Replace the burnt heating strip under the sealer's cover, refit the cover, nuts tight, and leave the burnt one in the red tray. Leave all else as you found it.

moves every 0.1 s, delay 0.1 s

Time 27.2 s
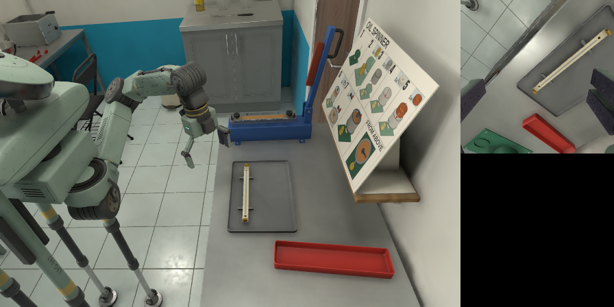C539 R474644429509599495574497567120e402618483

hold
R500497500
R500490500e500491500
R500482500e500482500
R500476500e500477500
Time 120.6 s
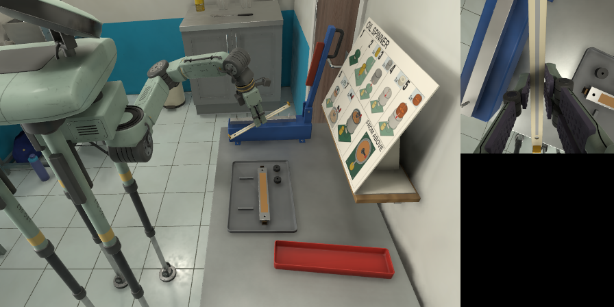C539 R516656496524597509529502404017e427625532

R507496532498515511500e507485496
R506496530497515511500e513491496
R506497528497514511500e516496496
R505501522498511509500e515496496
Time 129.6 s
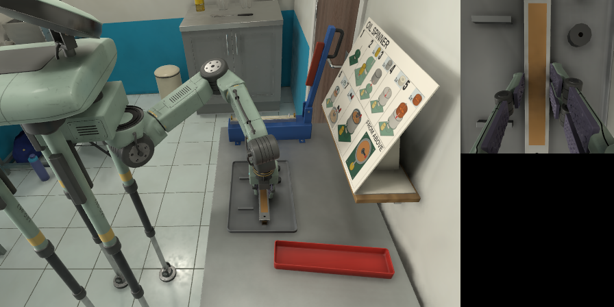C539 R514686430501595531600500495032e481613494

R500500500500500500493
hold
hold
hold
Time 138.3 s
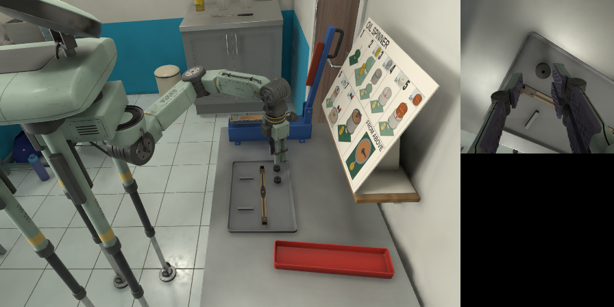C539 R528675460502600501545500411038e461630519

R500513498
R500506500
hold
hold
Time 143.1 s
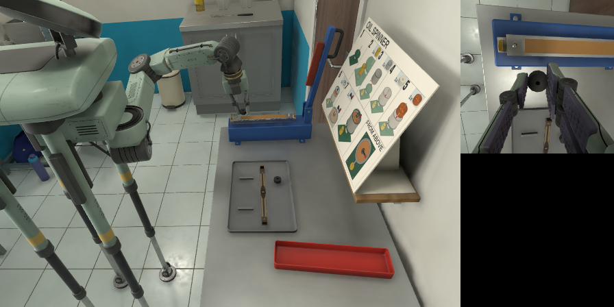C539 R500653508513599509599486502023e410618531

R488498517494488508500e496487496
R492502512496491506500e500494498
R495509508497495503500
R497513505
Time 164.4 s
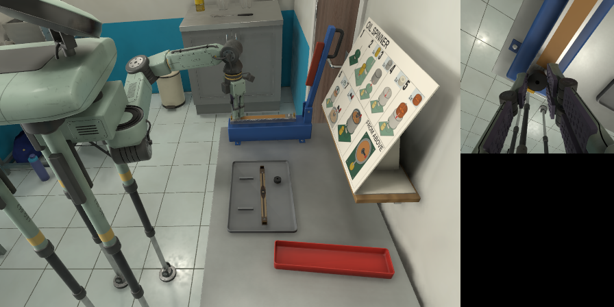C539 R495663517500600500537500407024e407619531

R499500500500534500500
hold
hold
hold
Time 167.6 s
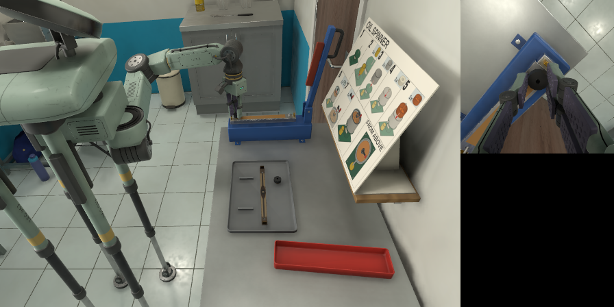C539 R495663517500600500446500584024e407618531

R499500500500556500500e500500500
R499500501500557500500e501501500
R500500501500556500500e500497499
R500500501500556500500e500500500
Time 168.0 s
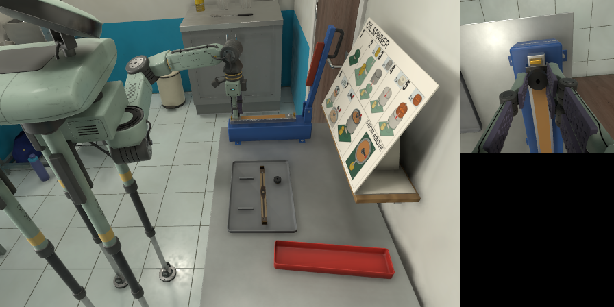C539 R495663517500600500525500597024e407620531

R500500501500557500500e499496499
R500500501500557500500e500499500
R500500501500557500500e501503501
R500500501500556500500e500497499
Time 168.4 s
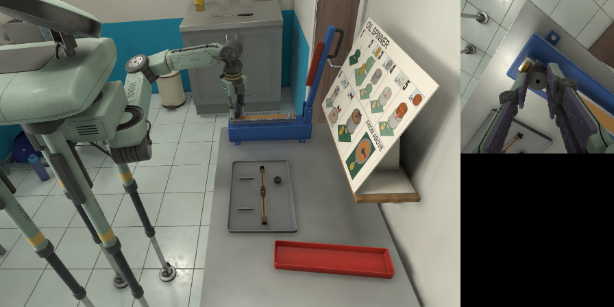C539 R494663517500600500589500547024e407619531

R500500500500557500500e500501500
R500500500500557500500e500500500
R501500500500556500500e499499500
R500500500500557500500e501503501
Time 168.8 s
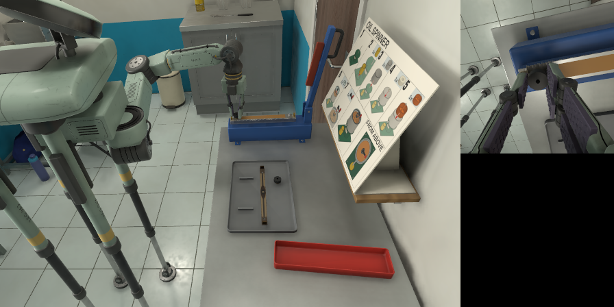C539 R494663517500600500594500465024e407619531

R500500500500556500500e499499500
R500500500500555500500e499500500
R500500500500555500500e501508502
R500500499500553500500e503513503
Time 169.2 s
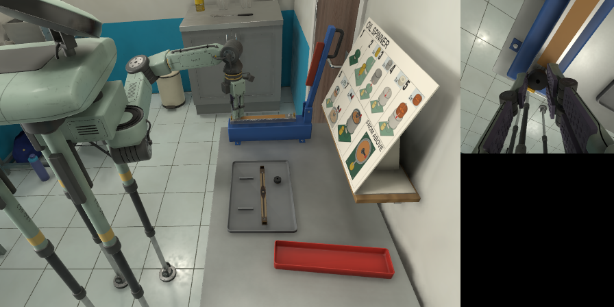C539 R495663517500600500538500407024e407619531

R500500499499534500500
hold
R500500499500502500500
hold
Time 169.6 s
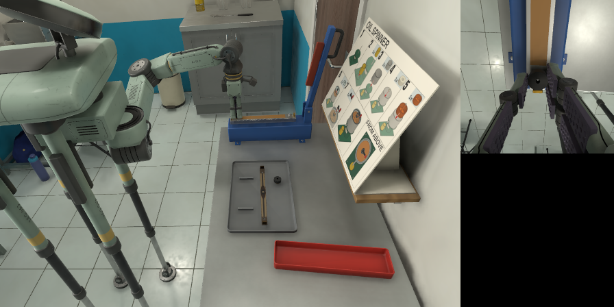C539 R495663517500600500498500400024e408623532

R500500499500496500510
R500500499500477500509e498491498
R500500500500456500500
R500500501500445500500e496484496
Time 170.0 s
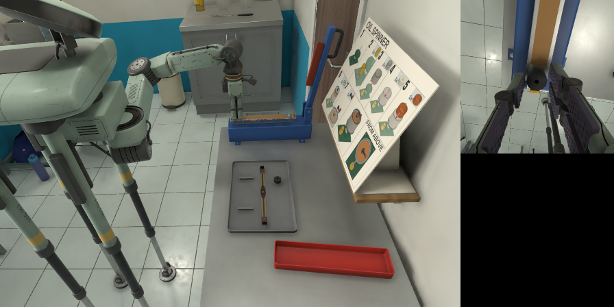C539 R495663517500600500521500402033e408622532

R500500500500444500500e495482495
R500500500500444500500e495481494
R500500500500443500500
R500499500500443500500e496481493
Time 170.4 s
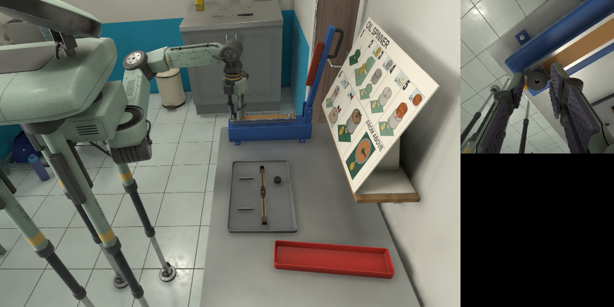C539 R495663517500600500586500449033e406615530

R500499500500444500500e497489496
R500500500500444500500
R500500500500443500500e499497499
R500500500500443500500e499502501
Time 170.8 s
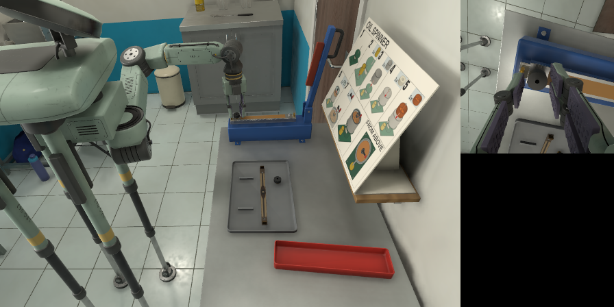C539 R495663517500600500595500530033e405609528

R500500500500444500500
R500500500500444500500e500503501
R500500500500444500500
R500500500500443500500e500503501
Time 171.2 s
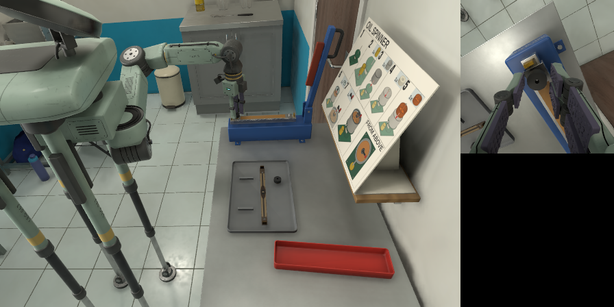C539 R495663517500600500542500591033e405609528

R500500500500444500500
R500500500500443500500e500503501
R500500500500444500500
R500500500500444500500e500500500
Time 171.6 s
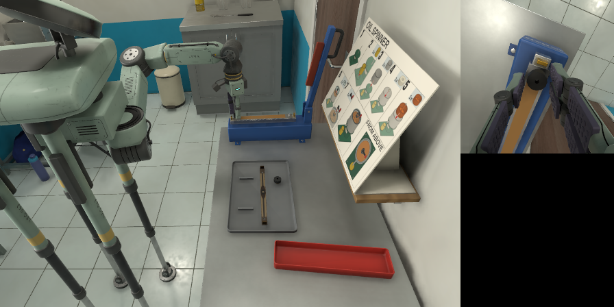C539 R495663517500600500452500588033e405609528

R500500500500443500500e500500500
R500500500500443500500e501504502
R500500500500451500484e501505502
R500500500500491500500
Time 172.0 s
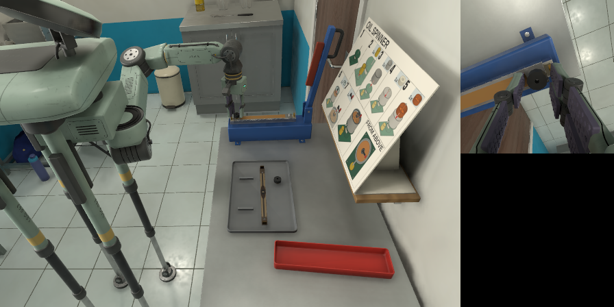C539 R495663517500600500406500534033e405610528

R500500500500532500500
R500500500500552500500e503517506
R500500500500555500500
R500500500500556500500e504517505
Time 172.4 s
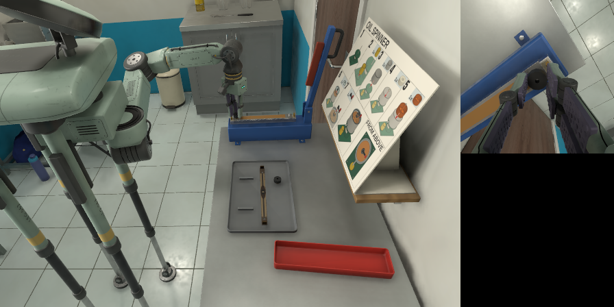C539 R495663517500600500430500571024e406616530

R500500500500556500500e500501500
R500500500500556500490e499497499
R499500500500556500500e501504501
R499500500500556500500e500500500
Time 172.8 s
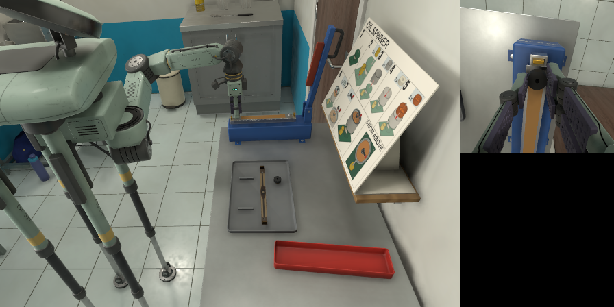C539 R495663517500600500506500600023e407618531

R499500500500555500500e500501500
R500500500500556500500e500499500
R500500500500556500500e500499500
R500500500500556500500e501504501
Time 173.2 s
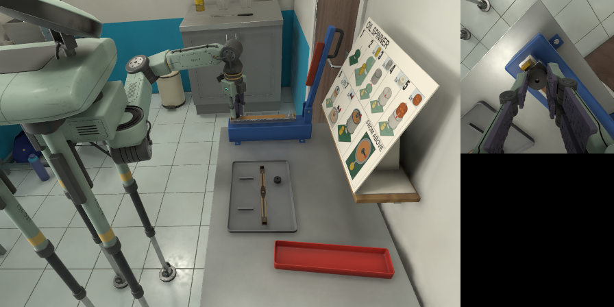C539 R495663517500600500577500563023e407619531

R500500500500556500500e499498499
R500500500500556500500e499499500
R500500500500557500500e499496499
R500500500500557500500e499497499
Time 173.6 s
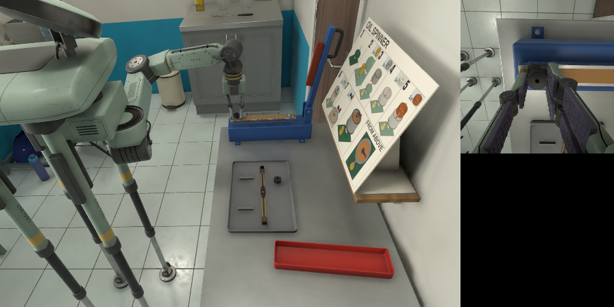C539 R495663517500600500599500485023e407619531

R500500500500553500500
R500500500500484500500
hold
hold
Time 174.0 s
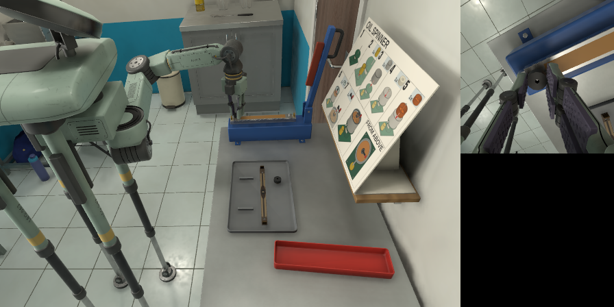C539 R495663517500600500592500461023e407619531

hold
hold
R500500500500511500500
R500500499500522500500
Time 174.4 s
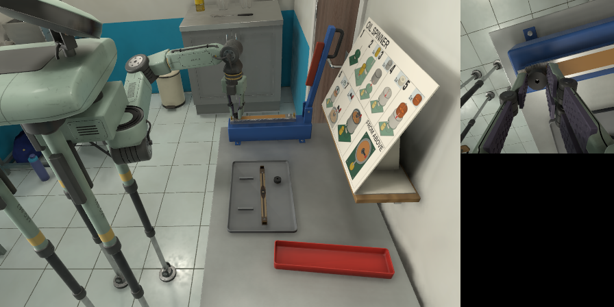C539 R495663517500600500595500467023e407618531

R500500499500527500500e501506502
R500500499500526500500e499496499
R500500500500523500500e497489497
R500500500500520500500
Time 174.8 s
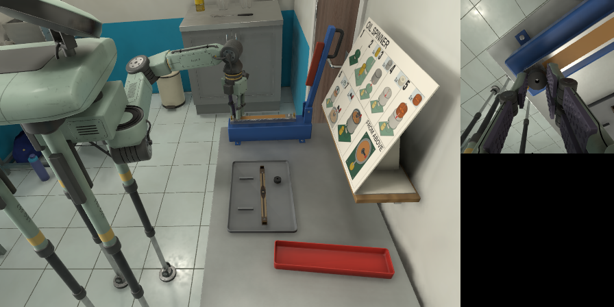C539 R495663517500600500577500436023e407620532

R500500500500513500500
hold
hold
R501500500500501500513
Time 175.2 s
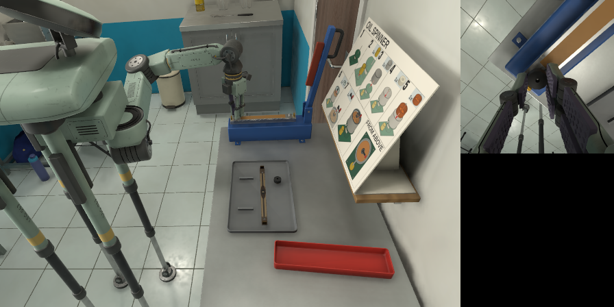C539 R494663517500600500567500426023e407619531

hold
hold
hold
R500499500
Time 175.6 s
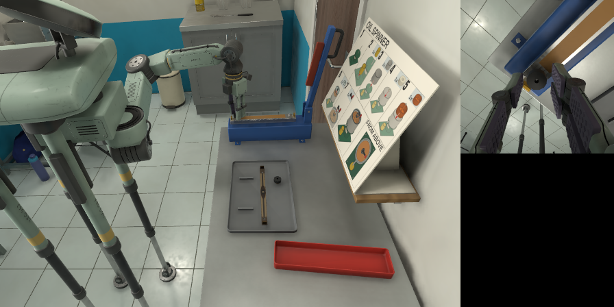C539 R495663517500600500567500425036e407619531

R500492500e499493498
R500485499500499499500
R503480494501497498500
R507480487502495496503
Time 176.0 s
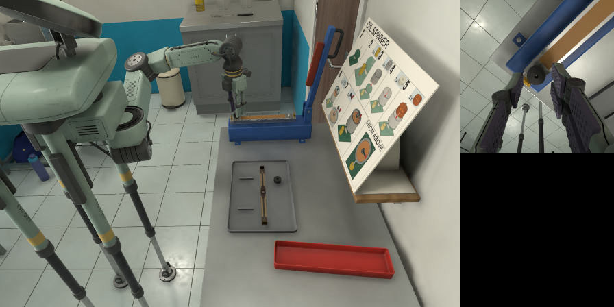C539 R495658517501600500567500426036e407616531

R511487480503492492500e499488496
R513495475504489489500
R514501472504487488500
R516503470504486488500
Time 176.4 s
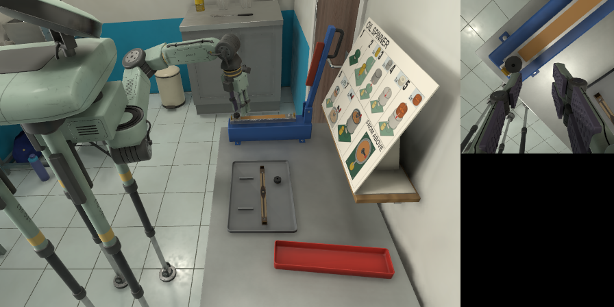C539 R499654508513599506576494436039e407612529

R517505468504486489500
R517506468503486490500e517504503
R516507469498485492500
R515507470494484494500
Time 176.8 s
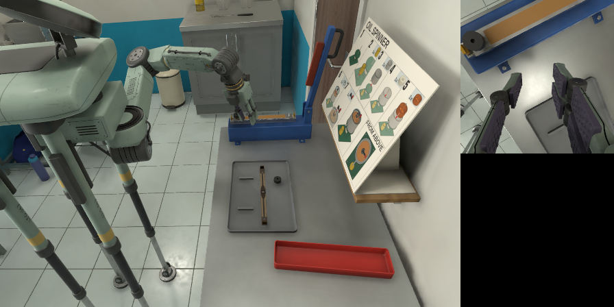C539 R506656494526595515587484453039e411611529

R514507471493484496500
R515508469492484497500
R515509469492484497500e525495496
R515509469492483497500e528503498
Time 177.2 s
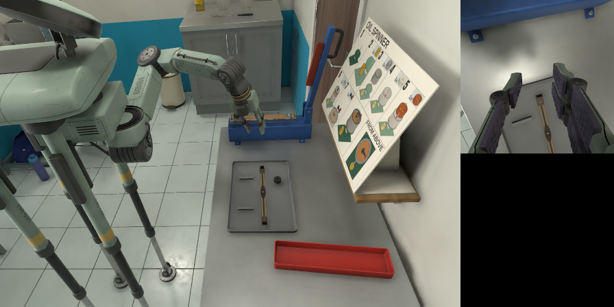C539 R512659480528595511594475477039e422611528

R515509470492483496500e530514500
R515510470492484497500
R514511469493485502500
R515512467494485508500
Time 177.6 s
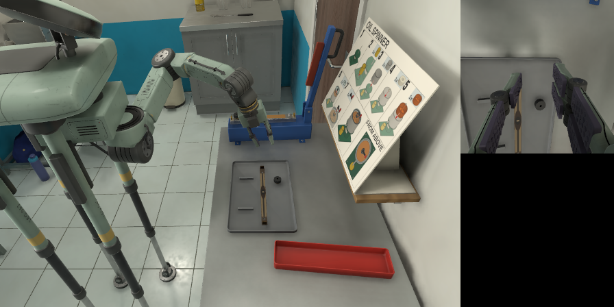C539 R518664467529595507596471503039e434613527

R515513467494486511500
R515514469495487511500e544497479
R513514470495487511500e540499479
R512514473495488511500e535504481
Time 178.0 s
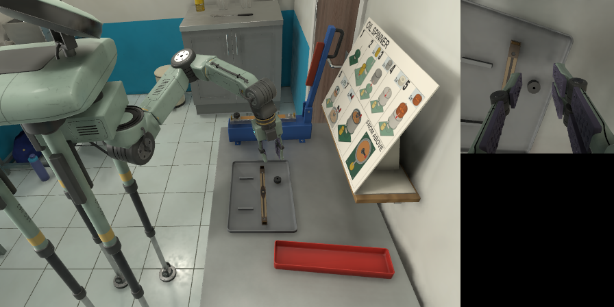C539 R525670452510599504596490527039e458612516

R510517478496491509500
R507519485497494505500
R503518492498497502500
R501516497
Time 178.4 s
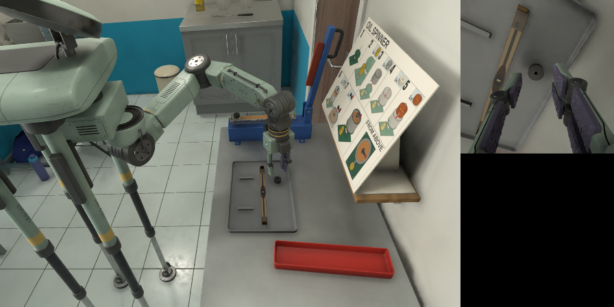C539 R528677445500600500593500537039e466615511

R501509499
hold
hold
hold
R499504500
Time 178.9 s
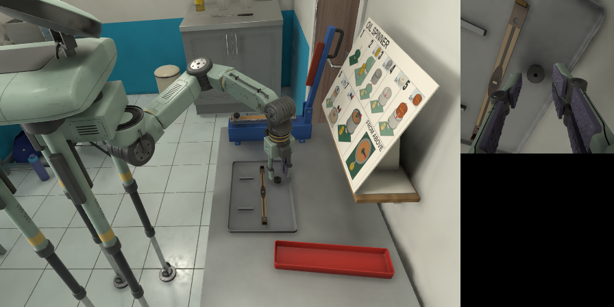C539 R528680444500600500593500537039e467617511

R498507499
R498509499
R500509500e500500500
R500509500
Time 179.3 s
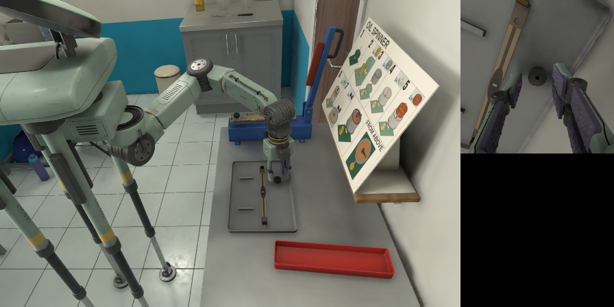C539 R527683444500600500593500537039e467619512

R500507500
R500504500
hold
R500500500
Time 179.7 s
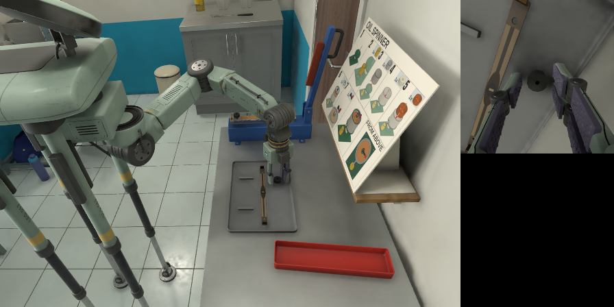C539 R527686444500600500593500537039e467619512

R500500500500500500481
hold
hold
hold
hold
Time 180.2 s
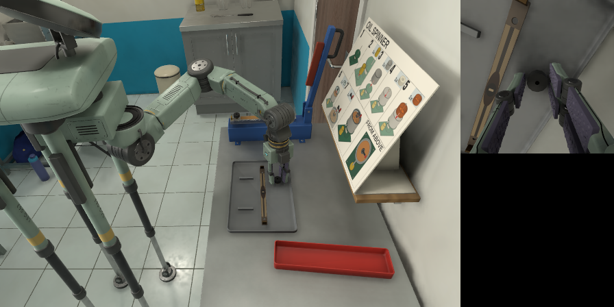C539 R527686444500600500593500537027e467619512

hold
hold
R500500500500500500495
hold
hold
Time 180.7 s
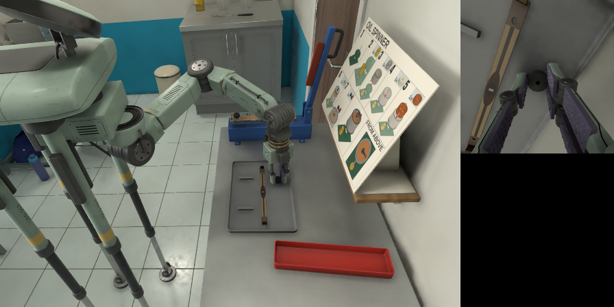C539 R527686444500600500593500537024e467619512

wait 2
R500492501
R500483502
R500479505501498499500
R501478509501496497500
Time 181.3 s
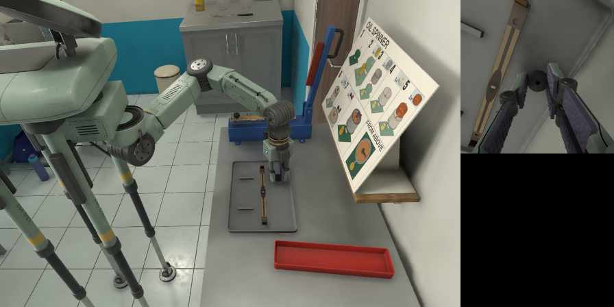C539 R527681445500600500593500537023e466617512

R501480515500493493500e480487509
R501481521500489489500e472487514
R502483526500486487500e468489515
R503483529500485487500e469500517
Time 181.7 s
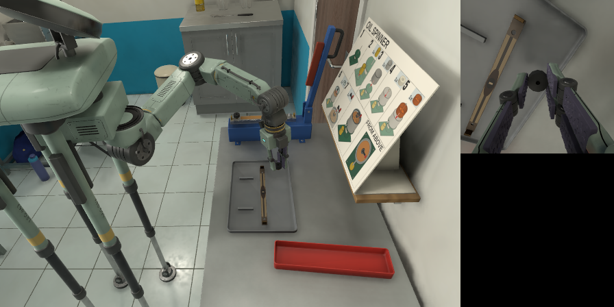C539 R528672452513599501586488549023e456612517

R503484531500486487500e472511518
R503484532500485487500
R502486531500484492500
R501488529498483496500
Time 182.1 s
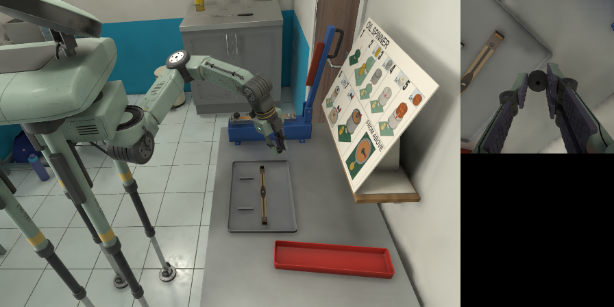C539 R530666464529596504572475565023e446614523

R502488529497482498500
R501488530496480498500
R501488530496480498500e485493502
R501489530496481498500
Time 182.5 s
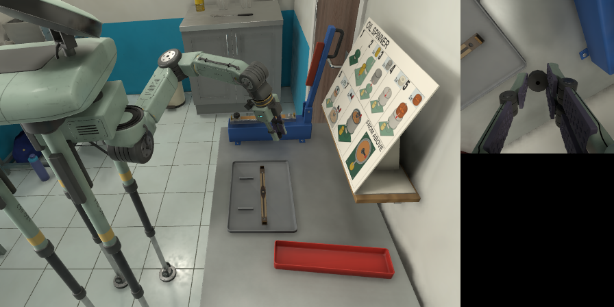C539 R530661476531595508551476583023e439613525

R501490530497481498500
R501491528497482499500
R501491529495483503500
R501491530494484508500e505493496
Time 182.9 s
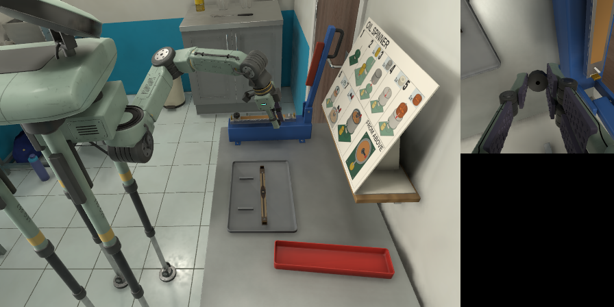C539 R531656491530595512522481596023e435612526

R501492530493485511500e511492494
R501493528493486511500e514495494
R502495526493486511500
R505496524493487511500
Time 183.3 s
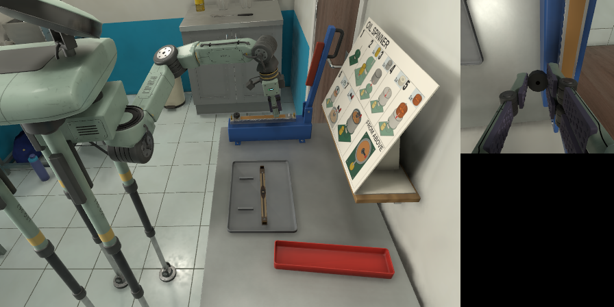C539 R532653502515599507505492600023e438609524

R514496523495490509500
R523497522497493506500
R528501516
R528505510501499500500e527502487
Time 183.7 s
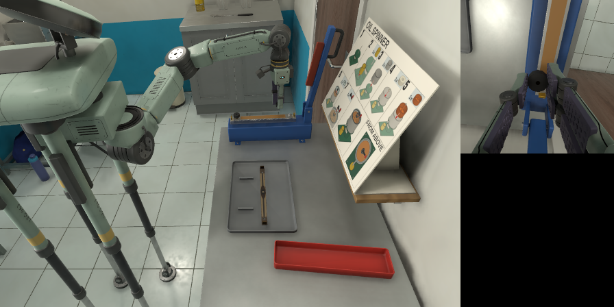C539 R539651513500600499489501599023e453611518

R521510505
R512514502
R504516501
R501514500
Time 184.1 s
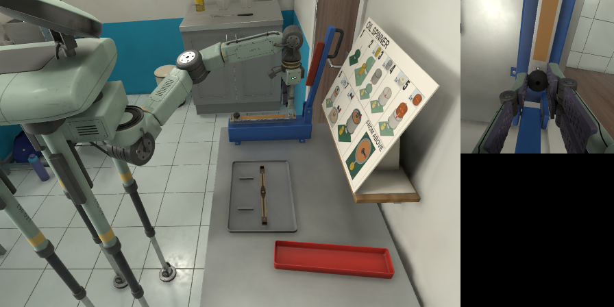C539 R547655515500600500488500599023e458613516

R500509500
hold
hold
hold
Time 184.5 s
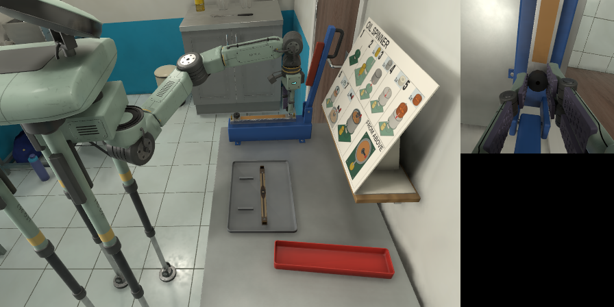C539 R547659515500600500488500599023e458615517

hold
R501501500
R501502500
R500504500
R500505500
R500505500
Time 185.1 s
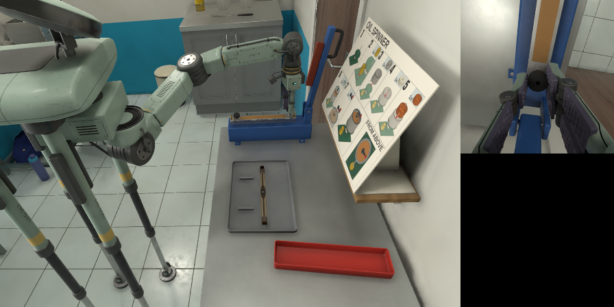C539 R547660515500600500488500599023e458615517

R500505500
R500505500
R500505500
R500505500
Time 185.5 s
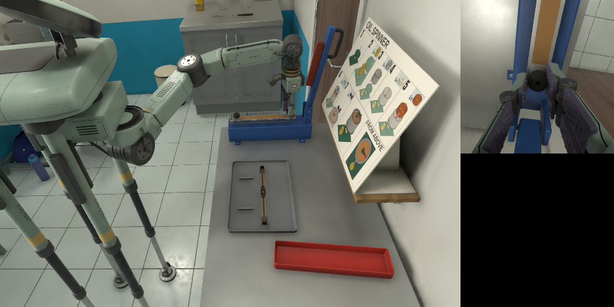C539 R547662515500600500488500599023e458616518

R500504500
R500503500
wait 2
R500503501500505500500
R500504501500512500500e499501501
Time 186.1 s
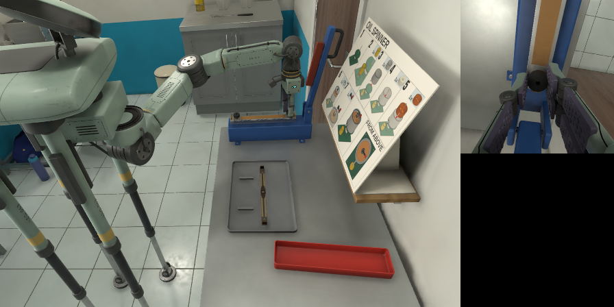C539 R547663515500600500488500599023e458617518

R500504501500528500500e500501501
R500504501500544501500e499505501
R500504501500550501500e501506501
R500504501500553500500e501507502
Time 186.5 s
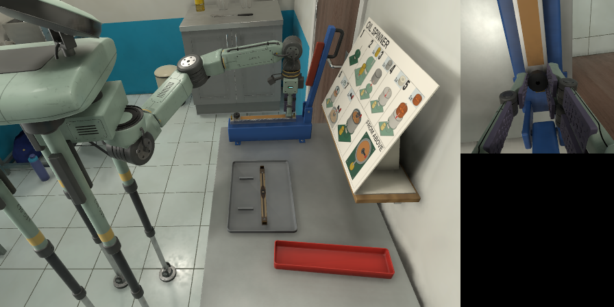C539 R547663515500600500527500596023e458618518

R500504501500553500500e500507502
R500504501500553500500e502504501
R500504501500553500500e502504501
R501504501500553500500e501506501
